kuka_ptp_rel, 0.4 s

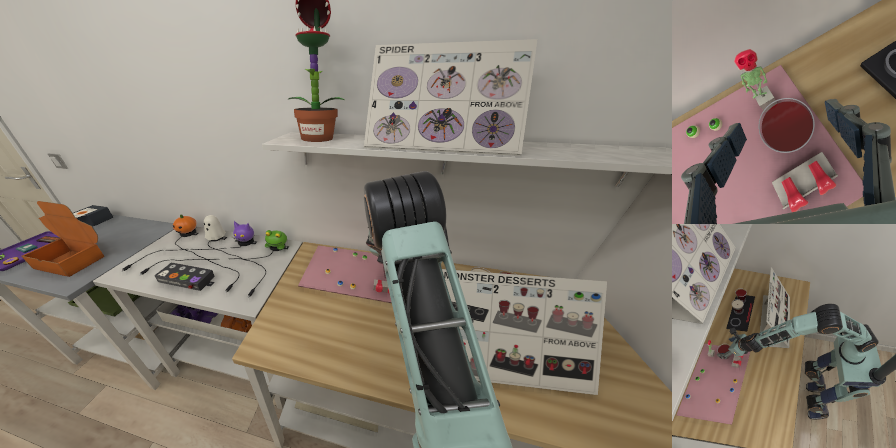R joints -19 42 -17 96 -55 14 -93, 720 -20 119, 60 -29 -75, -44 -90 0, 100. Torso joints 357. Base. Head 5 31. Camera 10 143 697, 85 7 -52, 9 -100 0

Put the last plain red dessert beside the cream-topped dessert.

PTP_REL {A1 -0.26, A2 1.42, A3 -0.65, A4 -0.69, A5 -0.28, A6 -0.77, A7 0.87}
